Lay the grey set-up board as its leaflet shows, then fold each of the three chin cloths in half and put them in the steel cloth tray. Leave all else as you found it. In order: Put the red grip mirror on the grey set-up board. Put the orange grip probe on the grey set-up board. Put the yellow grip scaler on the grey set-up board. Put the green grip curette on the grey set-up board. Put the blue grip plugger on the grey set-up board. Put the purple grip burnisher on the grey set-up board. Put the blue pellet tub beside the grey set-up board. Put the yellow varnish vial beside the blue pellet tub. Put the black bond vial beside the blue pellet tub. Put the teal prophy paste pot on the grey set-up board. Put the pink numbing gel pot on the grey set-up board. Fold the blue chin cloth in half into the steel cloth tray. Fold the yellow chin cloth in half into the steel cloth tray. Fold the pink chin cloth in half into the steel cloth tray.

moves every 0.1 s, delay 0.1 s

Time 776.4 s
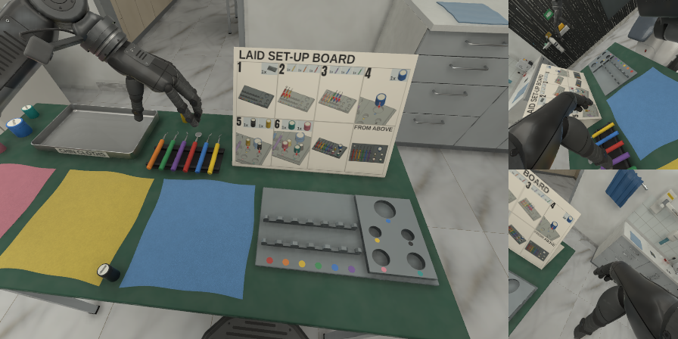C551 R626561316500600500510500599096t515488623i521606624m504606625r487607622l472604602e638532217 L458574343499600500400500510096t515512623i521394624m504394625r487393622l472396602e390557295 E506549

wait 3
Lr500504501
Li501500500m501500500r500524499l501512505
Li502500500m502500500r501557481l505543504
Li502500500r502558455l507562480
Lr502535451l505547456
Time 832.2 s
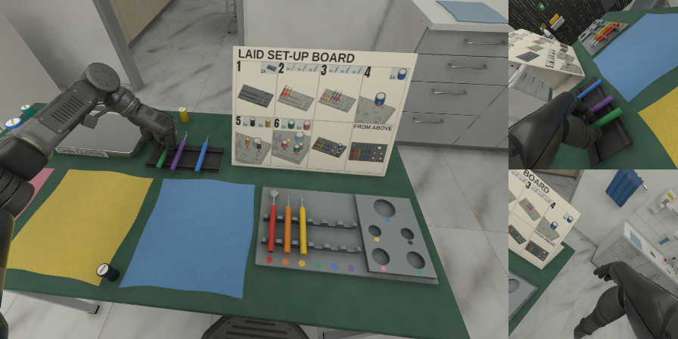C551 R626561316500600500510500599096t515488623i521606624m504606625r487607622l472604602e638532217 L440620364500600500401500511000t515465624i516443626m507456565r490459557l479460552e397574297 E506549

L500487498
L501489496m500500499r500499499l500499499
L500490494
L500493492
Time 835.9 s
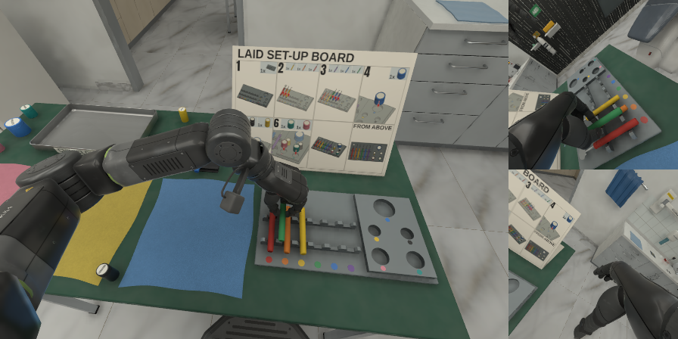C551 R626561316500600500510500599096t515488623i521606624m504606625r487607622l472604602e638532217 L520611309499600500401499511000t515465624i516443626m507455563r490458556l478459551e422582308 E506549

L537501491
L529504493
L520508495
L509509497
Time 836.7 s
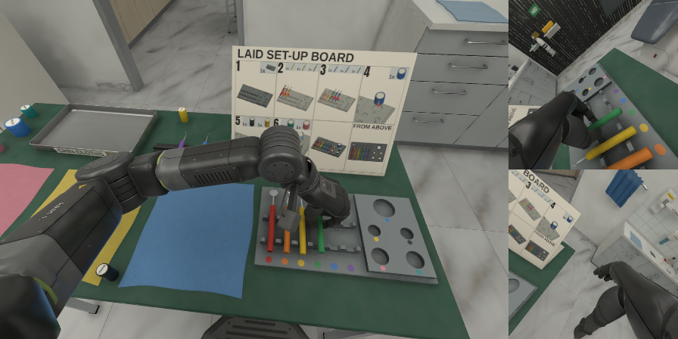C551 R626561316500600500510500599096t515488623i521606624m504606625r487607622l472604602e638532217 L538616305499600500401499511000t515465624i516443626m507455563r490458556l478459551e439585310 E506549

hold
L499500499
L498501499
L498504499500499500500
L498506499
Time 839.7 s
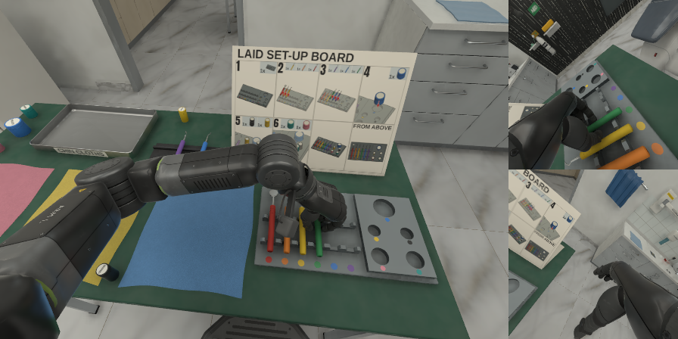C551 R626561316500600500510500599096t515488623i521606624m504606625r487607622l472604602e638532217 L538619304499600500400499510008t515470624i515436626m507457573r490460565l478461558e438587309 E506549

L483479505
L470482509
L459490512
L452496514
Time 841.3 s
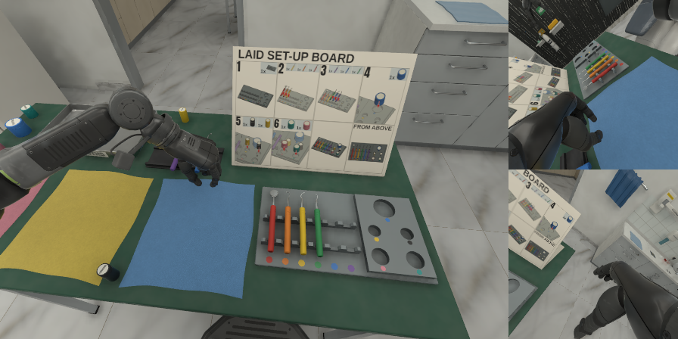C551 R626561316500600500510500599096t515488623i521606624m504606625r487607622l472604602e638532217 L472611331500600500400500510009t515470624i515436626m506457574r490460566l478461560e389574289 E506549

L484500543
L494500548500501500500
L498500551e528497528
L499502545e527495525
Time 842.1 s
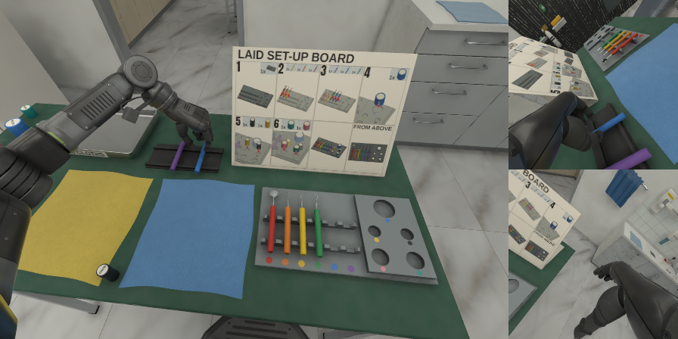C551 R626561316500600500510500599096t515488623i521606624m504606625r487607622l472604602e638532217 L465614361500600499401500511009t515470624i515436626m506457574r490460566l478461560e403573301 E506549

L499504499
hold
hold
L499501500
L499503500501500500500
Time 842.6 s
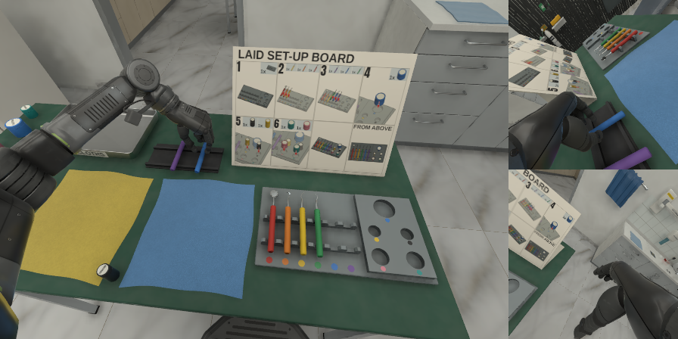C551 R626561316500600500510500599096t515488623i521606624m504606625r487607622l472604602e638532217 L466616361500600499401500511009t515470624i515436626m506457574r490460566l478461560e404574302 E506549

L499506500
L498508499
L498509499
L499507500
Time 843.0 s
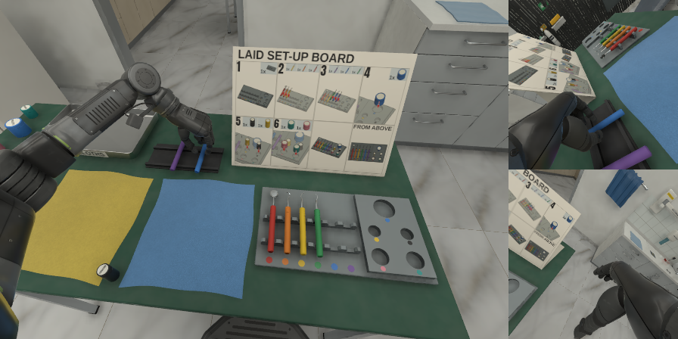C551 R626561316500600500510500599096t515488623i521606624m504606625r487607622l472604602e638532217 L465619361500600500401500511009t515470624i515436626m506457574r490460566l478461560e404575301 E506549

L499505500501501500500
hold
L499501499
hold
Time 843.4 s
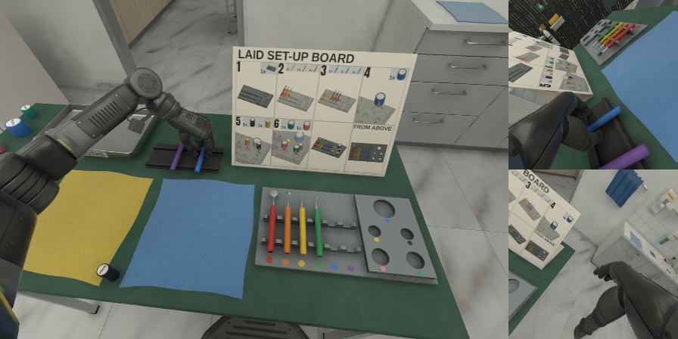C551 R626561316500600500510500599096t515488623i521606624m504606625r487607622l472604602e638532217 L465621361500600501401500512009t515470624i515436626m506457574r490460566l478461560e404576301 E506549

hold
hold
Lt500495500i501507500
hold
Lt500495500i501508499
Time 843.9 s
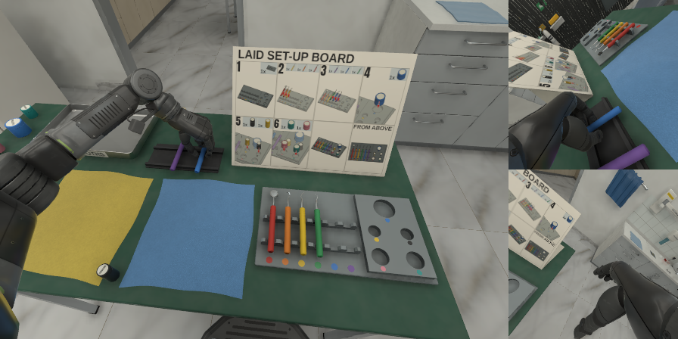C551 R626561316500600500510500599096t515488623i521606624m504606625r487607622l472604602e638532217 L465621361500600501401500512007t515469625i515438626m506457574r490460566l478461560e404577301 E506549

Lt500495500i501507500
Lt500496498i501506498
Lt501492497i502510496m500500498r500500498l501500498
Lt501488496i502513495m500500497r500500497
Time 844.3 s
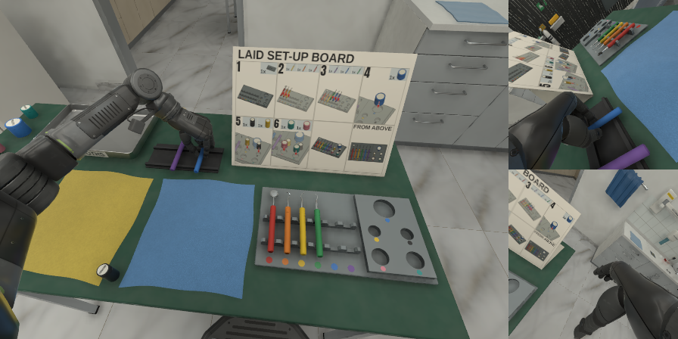C551 R626561316500600500510500599096t515488623i521606624m504606625r487607622l472604602e638532217 L465621361500600501401500512001t515466625i516443627m506457574r490460566l478461560e404577301 E506549

Li502511496m500500497r500500497l501500497
Lt501487496m500500497r500500497
Lm500500497r500500497l501500497
Lt502488496m500500497r500500497
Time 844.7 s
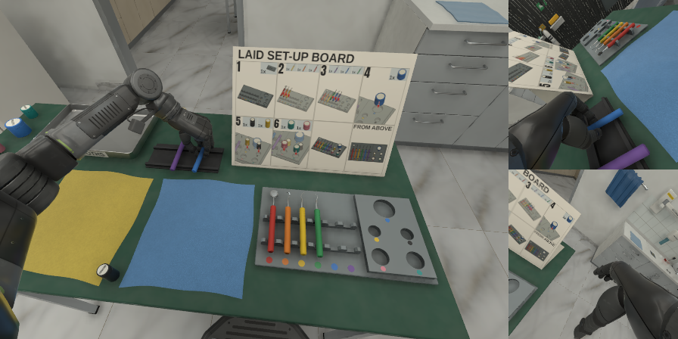C551 R626561316500600500510500599096t515488623i521606624m504606625r487607622l472604602e638532217 L465621361500600501401500512000t515465624i517444626m506456570r490460563l479461557e404577301 E506549

hold
Lm500500497r500499497l500500498
L499498500
L500496500m500500497r500499497l500499498
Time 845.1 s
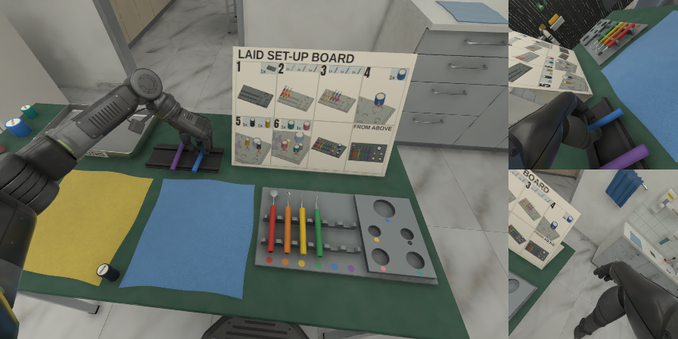C551 R626561316500600500510500599096t515488623i521606624m504606625r487607622l472604602e638532217 L465621361500600501401500512000t515465624i517444626m507456567r490460560l479461554e404577301 E506549

L500493500
L499490499
L499488499m500499498r499499499l500499499
L499488498
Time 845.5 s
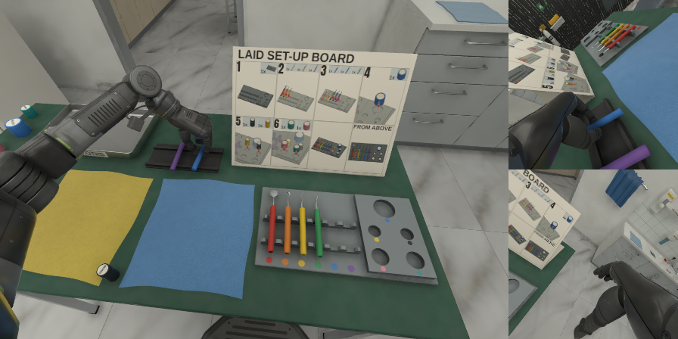C551 R626561316500600500510500599096t515488623i521606624m504606625r487607622l472604602e638532217 L465619362500600501401500512000t515465624i517444626m507456564r490459557l479460552e404576301 E506549

L499489496
L498491493r500498499l500499500
L498492491
L498495491
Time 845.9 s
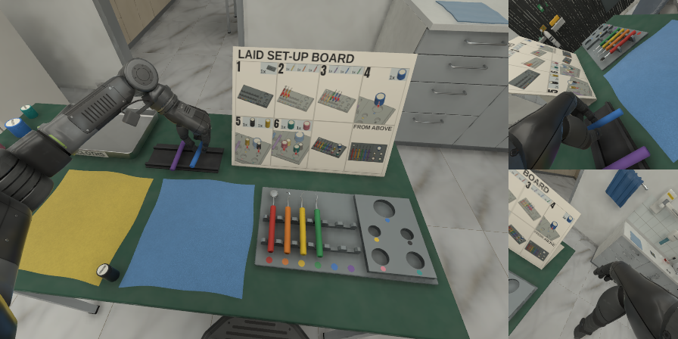C551 R626561316500600500510500599096t515488623i521606624m504606625r487607622l472604602e638532217 L465615360500600501401500512000t515465624i517444626m507455563r490458556l478459551e402574301 E506549

L498497493
L499498495
L499498497
hold
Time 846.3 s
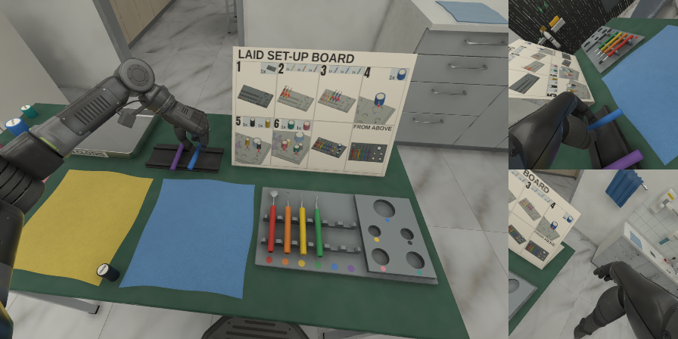C551 R626561316500600500510500599096t515488623i521606624m504606625r487607622l472604602e638532217 L465613357500600501401500512000t515465624i517444626m507455563r490457556l478458551e400574299 E506549

Lt503489497i501511496
hold
hold
L500499494
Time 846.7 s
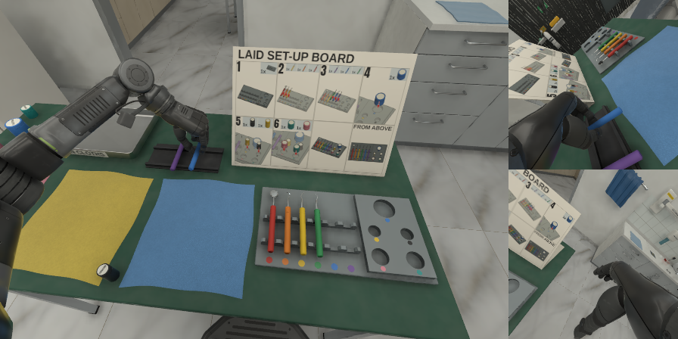C551 R626561316500600500510500599096t515488623i521606624m504606625r487607622l472604602e638532217 L465613357500600501401500512001t516465624i516444626m507455563r490457556l478458551e400574299 E506549

L502498488
L503497477
L504497467e481498485
L505497461
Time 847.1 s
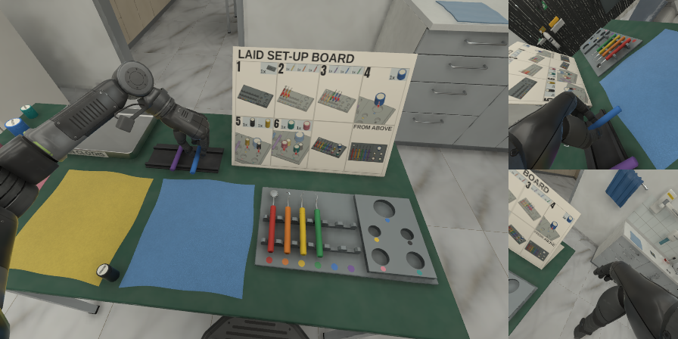C551 R626561316500600500510500599096t515488623i521606624m504606625r487607622l472604602e638532217 L466613352500600501401500512001t516465624i516444626m507455563r490457556l478458551e397575297 E506549

L506496460
L506496460
L507497460
L508497461
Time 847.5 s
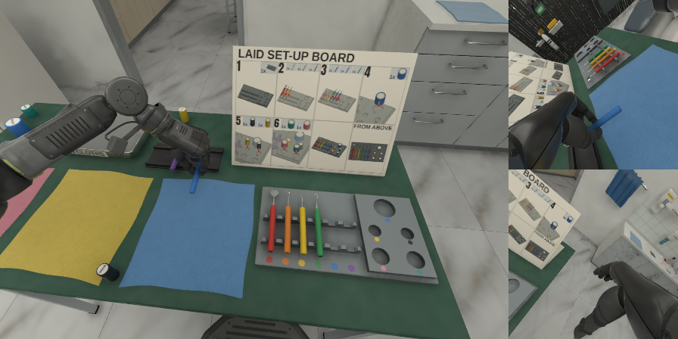C551 R626561316500600500510500599096t515488623i521606624m504606625r487607622l472604602e638532217 L468611336500600501401499512001t516465624i516444626m507455563r490457556l478458551e389573290 E506549

L510497464t501488496
L517497472
L526498479
L534499486499499500500
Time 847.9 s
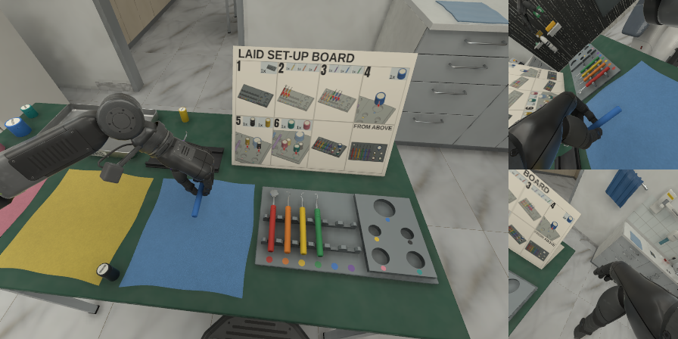C551 R626560316500600500510500599096t515488623i521606624m504606625r487607622l472604602e638532217 L473610322500600501401499512001t516465624i516444626m507455563r490457556l478458551e386573286 E506549

L537500491e522506521
L539500492
L539500492
L539500491
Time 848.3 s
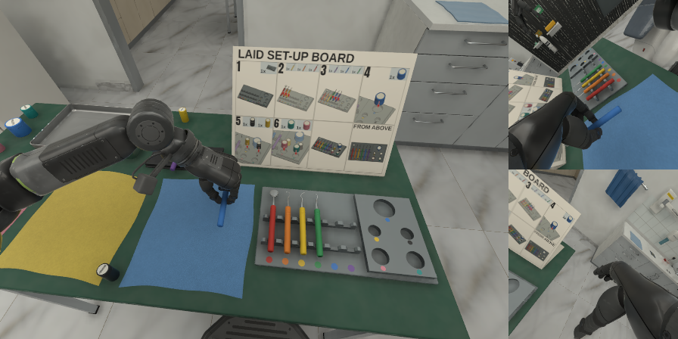C551 R626561316500600500510500599096t515488623i521606624m504606625r487607622l472604602e638532217 L488611317499600500401499511001t516465624i516444626m507455563r490457556l478458551e394576294 E506549

L538500491
L538499491500499499500
L539500491
L538499492
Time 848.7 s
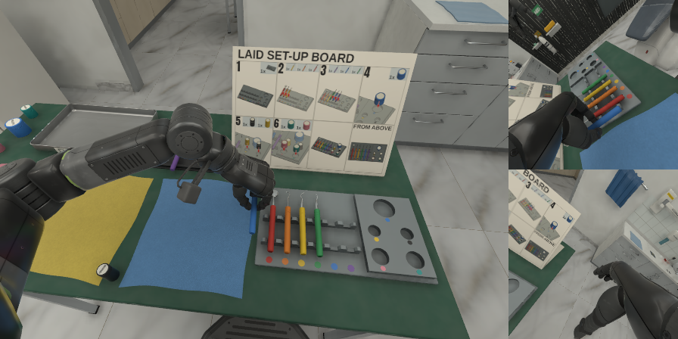C551 R626561316500600500510500599096t515488623i521606624m504606625r487607622l472604602e638532217 L505611313499600500401499510001t516465624i516444626m507455563r490457556l478458551e408580302 E506549

L538500491
L538499491
L539500491
L539499491
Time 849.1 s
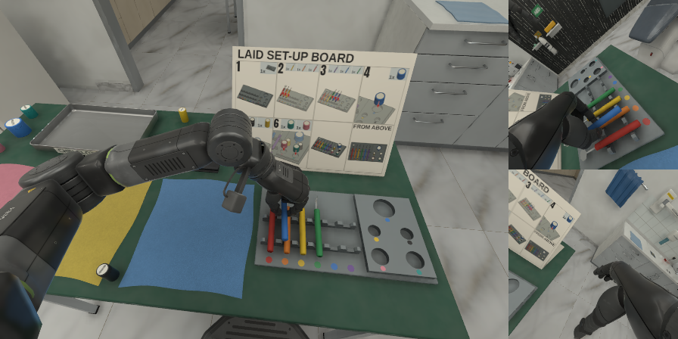C551 R626561316500600500510500599096t515488623i521606624m504606625r487607622l472604602e638532217 L521611309500600500400500510000t516465624i516444626m507455563r490457556l478458551e423582308 E506549

L538500491500499500500
L537500492
L535501492e535498505
L528504493t500489496
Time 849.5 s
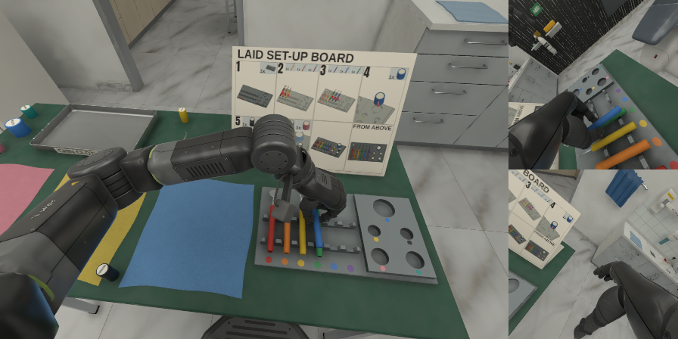C551 R626561316500600500510500599096t515488623i521606624m504606625r487607622l472604602e638532217 L538611306499600500400499509000t516465624i516444626m507455563r490457556l478458551e439583311 E506549

L519508496
L508509498
L502508499
L499505499
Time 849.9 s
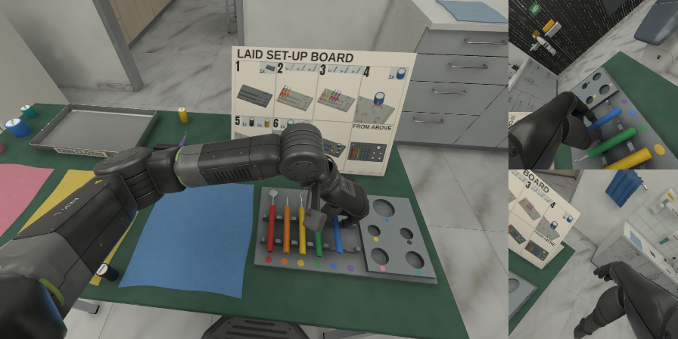C551 R626561316500600500510500599096t515488623i521606624m504606625r487607622l472604602e638532217 L546614304499600500400499509000t515465624i516444626m507455563r490457556l478458551e447584312 E506549

hold
L499499500
hold
hold
hold
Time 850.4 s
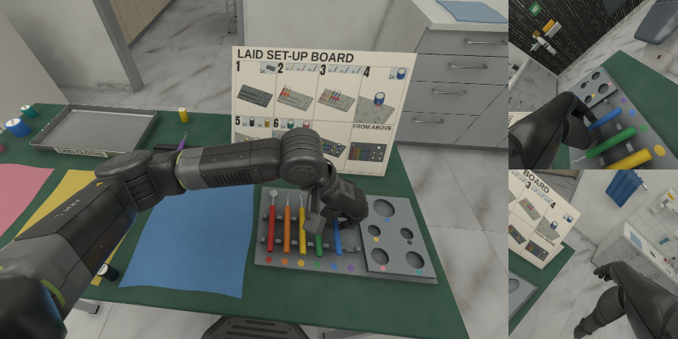C551 R626561316500600500510500599096t515488623i521606624m504606625r487607622l472604602e638532217 L547616304499600500400499509000t515465624i516444626m507455563r490457556l478458551e447585311 E506549

L498500499501500499500
L498502499
L498505499501499500500
L498507499
L498507499501500500500
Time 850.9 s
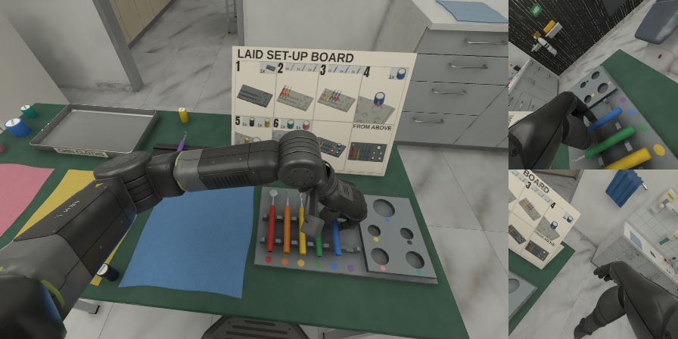C551 R626561316500600500510500599096t515488623i521606624m504606625r487607622l472604602e638532217 L546617304500600501400500508000t515465624i516444626m507455563r490457556l478458551e446585311 E506549

L499507500
L499504500
L499502500
hold
